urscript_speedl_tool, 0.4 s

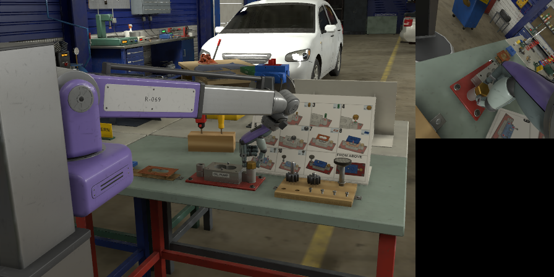R 131 491 1455, 0 100 0, -100 0 8, 10, tips 15 28 123, 15 71 123, 7 36 87, -9 32 79, -18 32 70. Base. Camera 563, -1 27 96, 100 3 0

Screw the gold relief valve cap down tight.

speedl(in_tool([0.001, -0.001, -0.001, 0.02, 0.00, 2.07]), a=5)
rq_move(255)
set_thumb([0.004, 0.033, -0.015])
set_index([0.007, -0.044, -0.011])
set_middle([0.000, -0.006, -0.016])
set_ring([0.000, -0.003, -0.013])
set_little([0.004, -0.005, -0.014])
set_base([0.000, 0.000, 0.000])
